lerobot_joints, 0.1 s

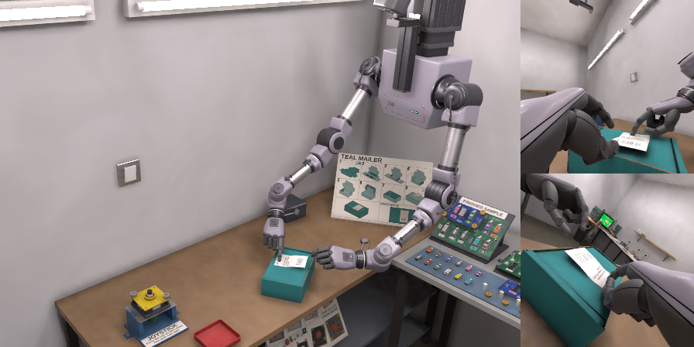R joints 38 -7 28 55 -43 -86, 603 -41 58, 17 23 -96, 56 78 29, 0, tips 32 78 95, 26 110 121, 5 40 64, -11 38 59, -27 36 54. L joints 8 7 59 125 -41 -91, 537 116 111, 49 -71 -51, -76 -7 -65, 9, tips 15 -29 124, 22 -64 125, 5 -44 74, -11 -40 66, -27 -38 59. Torso joints 725. Base. Camera 1508 1339 1119, -47 -79 -40, -86 50 2
{"right_j1.pos": 37.9, "right_j2.pos": -7.1, "right_j3.pos": 27.9, "right_j4.pos": 55.4, "right_j5.pos": -42.6, "right_j6.pos": -86.5, "right_grip.pos": 0, "right_thumb_x.pos": 32.4, "right_thumb_y.pos": 77.7, "right_thumb_z.pos": 94.8, "right_index_x.pos": 26.5, "right_index_y.pos": 110.0, "right_index_z.pos": 120.9, "right_middle_x.pos": 5.0, "right_middle_y.pos": 40.3, "right_middle_z.pos": 64.1, "right_ring_x.pos": -11.2, "right_ring_y.pos": 37.7, "right_ring_z.pos": 59.0, "right_little_x.pos": -26.8, "right_little_y.pos": 36.1, "right_little_z.pos": 54.4, "left_j1.pos": 7.7, "left_j2.pos": 7.0, "left_j3.pos": 58.8, "left_j4.pos": 125.5, "left_j5.pos": -41.1, "left_j6.pos": -90.8, "left_grip.pos": 10, "left_thumb_x.pos": 15.2, "left_thumb_y.pos": -29.4, "left_thumb_z.pos": 124.2, "left_index_x.pos": 21.9, "left_index_y.pos": -63.7, "left_index_z.pos": 125.3, "left_middle_x.pos": 5.0, "left_middle_y.pos": -43.7, "left_middle_z.pos": 74.3, "left_ring_x.pos": -11.3, "left_ring_y.pos": -40.2, "left_ring_z.pos": 65.6, "left_little_x.pos": -27.1, "left_little_y.pos": -37.8, "left_little_z.pos": 59.2, "t1.pos": 725.3, "forward.pos": 0.0, "left.pos": 0.0, "turn_left.pos": 0.0}

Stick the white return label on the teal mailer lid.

{"right_j1.pos": 37.2, "right_j2.pos": -7.7, "right_j3.pos": 28.1, "right_j4.pos": 50.9, "right_j5.pos": -41.8, "right_j6.pos": -83.4, "right_grip.pos": 0, "right_thumb_x.pos": 32.3, "right_thumb_y.pos": 77.8, "right_thumb_z.pos": 94.7, "right_index_x.pos": 24.5, "right_index_y.pos": 89.5, "right_index_z.pos": 125.8, "right_middle_x.pos": 5.0, "right_middle_y.pos": 40.0, "right_middle_z.pos": 64.1, "right_ring_x.pos": -11.5, "right_ring_y.pos": 37.4, "right_ring_z.pos": 59.5, "right_little_x.pos": -26.5, "right_little_y.pos": 36.2, "right_little_z.pos": 54.4, "left_j1.pos": 5.4, "left_j2.pos": 5.3, "left_j3.pos": 65.2, "left_j4.pos": 117.5, "left_j5.pos": -35.2, "left_j6.pos": -85.0, "left_grip.pos": 9, "left_thumb_x.pos": 14.4, "left_thumb_y.pos": -29.7, "left_thumb_z.pos": 124.2, "left_index_x.pos": 22.2, "left_index_y.pos": -63.6, "left_index_z.pos": 125.3, "left_middle_x.pos": 5.0, "left_middle_y.pos": -43.7, "left_middle_z.pos": 74.4, "left_ring_x.pos": -11.6, "left_ring_y.pos": -40.3, "left_ring_z.pos": 64.9, "left_little_x.pos": -27.4, "left_little_y.pos": -37.9, "left_little_z.pos": 59.1, "t1.pos": 724.7, "forward.pos": 0.0, "left.pos": 0.0, "turn_left.pos": 0.0}
